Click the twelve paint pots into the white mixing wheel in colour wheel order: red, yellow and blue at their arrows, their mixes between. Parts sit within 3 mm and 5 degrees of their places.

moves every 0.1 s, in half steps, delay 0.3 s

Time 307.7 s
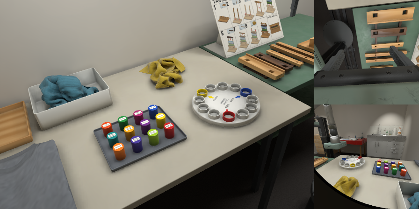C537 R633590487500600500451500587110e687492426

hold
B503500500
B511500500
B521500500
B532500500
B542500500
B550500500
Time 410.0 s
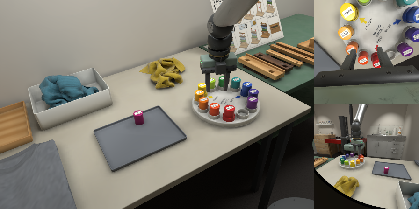C537 R538627435500600501600500500050e571509375

R392502485500528502500
R392500483500530502500
R392500483500530502500
R390502483500528502500
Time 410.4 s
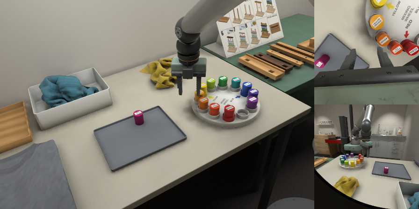C537 R514627431501600500597499477050e559519370

R394506485500528500500
R402512487500526500500
R418520490500522502500
R442530492500518502500
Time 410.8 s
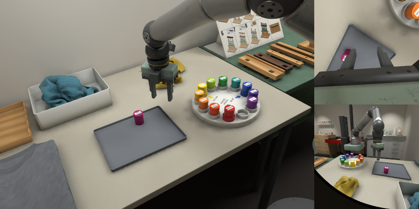C537 R490628428500600500590500456050e548533369

R464532495500514502500
R484526498500510502500
R496514500
hold
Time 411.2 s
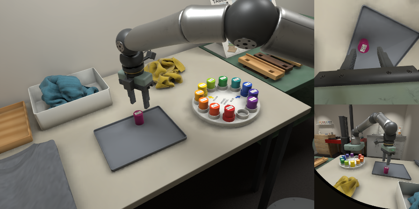C537 R472632425501600500581499441050e540547373

hold
R500500502
hold
R500508502
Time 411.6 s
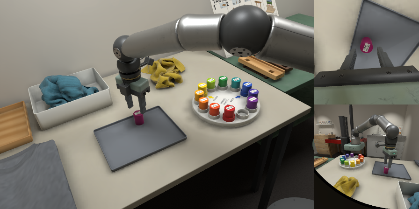C537 R470636425500600500578500438050e539551373

R500524502
R502536502
R502538500
R500530500
R500520500
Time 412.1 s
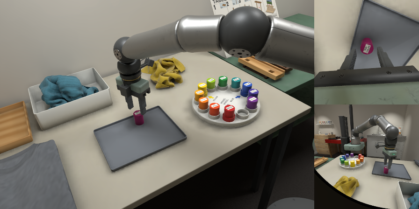C537 R470638425500600500578500438050e539552374

R500510500
R500504500
hold
R500500500500500500460
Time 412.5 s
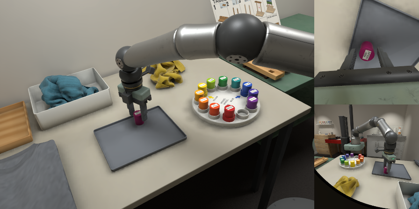C537 R470645425500600500578500438050e538555374

R500500500500500500460
R500500500500500500460
R500500500500500500490
R500496500500500500490
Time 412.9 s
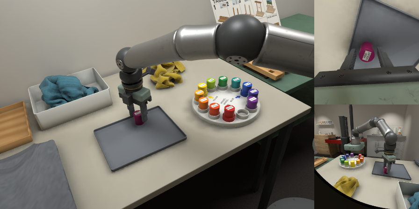C537 R470645425500600500578500438049e538555374

R500482500500500500490
R500462500
R502438500
R508422500e514462486
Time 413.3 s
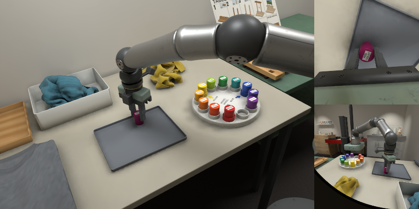C537 R470645425500600500578500438033e538555374

R534420499e521444473
R562432496500502500500e533424465
R584454496e541418465
R596478496
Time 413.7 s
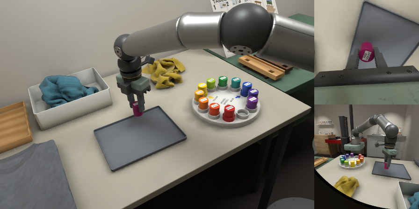C537 R471632425500600500578500438033e540549373

R602494495500502498500
R604498495
R604500495
R604498495500502498500
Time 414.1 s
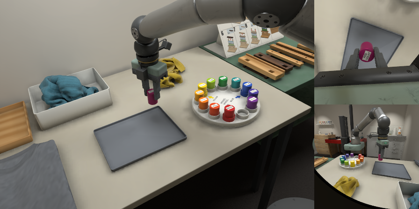C537 R488622424499600500578501437033e549532365

R602498495
R602500495
R604500495
R604500495500502498500
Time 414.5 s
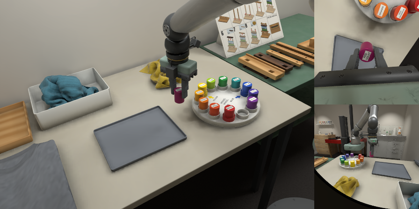C537 R510622423500600500577500436033e559518361

R602500495
R600500497500502500500
R598502495500502500500
R588508496
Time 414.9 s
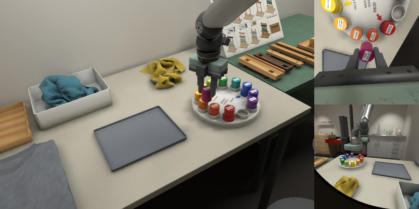C537 R533622422500600500576500435033e571508361

R570516496
R552520499
R528520499
R512516502
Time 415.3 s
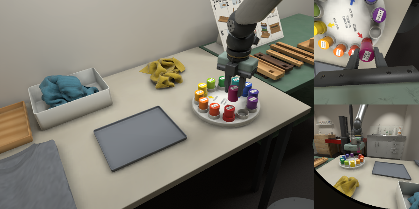C537 R554623421500600500576500435033e583500363

hold
R500502500500502500500
hold
hold
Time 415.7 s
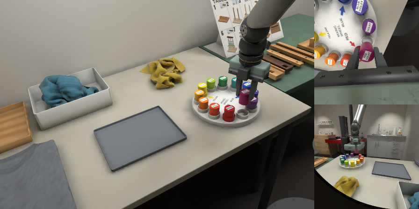C537 R562627421500600500576500435033e583500365

R500526498
R500550496
R500550498
R502540500
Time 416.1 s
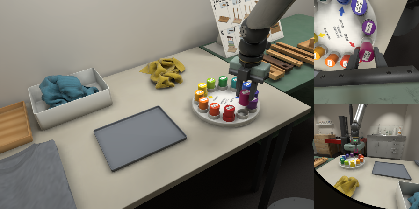C537 R562627421500600500575500434033e583500365

R500534500
R500532500
R500528500
R500526500
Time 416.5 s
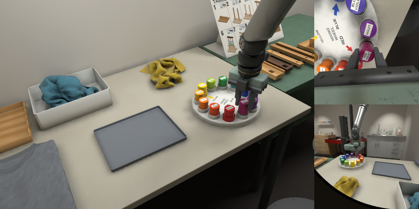C537 R562637420500600500575500434033e576504370

R500526500
R500524500
R500512500
R500498500
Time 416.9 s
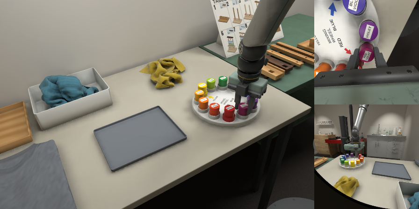C537 R562641420500600500575500434033e573506373

R500494500
hold
hold
R500494500500500500517
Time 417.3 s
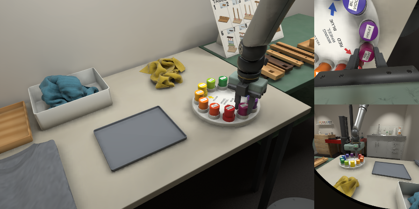C537 R562641420500600500575500434033e574506372

hold
hold
hold
R500498500
R500482500
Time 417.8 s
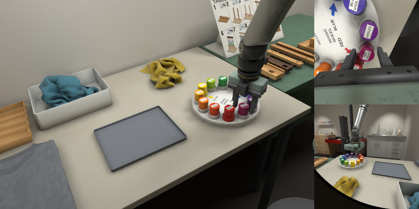C537 R562640420500600500575500434050e574505372

R500462500
R498438500
R494420500500500500540e555470455
R484406502500500500540e559470456
R472402505500500498540e559474468
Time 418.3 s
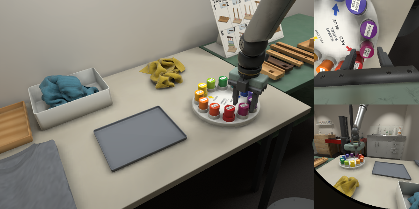C537 R562636420500600500575500434050e577503370

R462410509500500498521e543482479
R454422509
R454438509
R460454507
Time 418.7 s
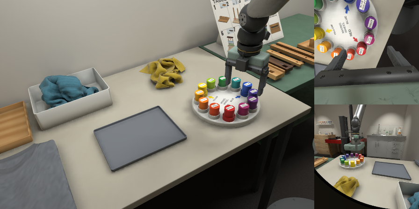C537 R559616421500600500575500434098e590497361

R472472507
R482486504
hold
R498498500
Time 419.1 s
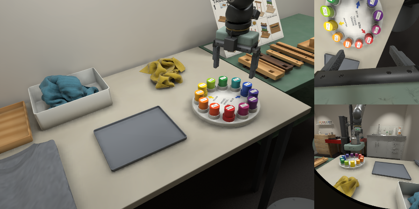C537 R549602423501600500575500434110e593496359

R500500500
hold
hold
hold
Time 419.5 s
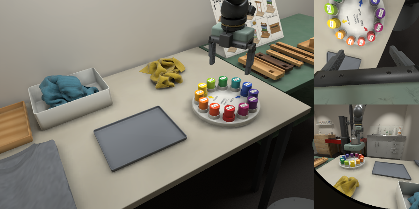C537 R547600423501600500575500434110e592496359

hold
hold
hold
hold
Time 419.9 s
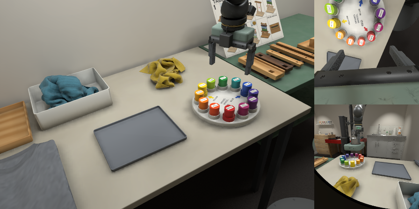C537 R547600423501600500575500434110e592496359

hold
hold
hold
hold
